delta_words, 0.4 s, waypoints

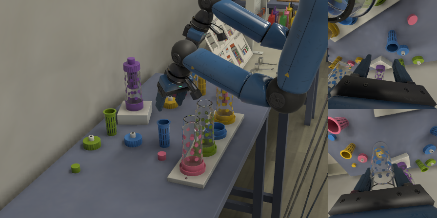R 63 585 1596, -32 94 13, -35 1 -94, 57. L -9 648 1363, -22 89 40, -87 1 -49, 62. Base. Camera 793, -2 44 90, 100 4 0

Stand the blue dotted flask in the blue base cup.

R right 17 down 12 near 97 ccw 11 close 10 L left 23 down 20 near 16 ccw 1 B500500500
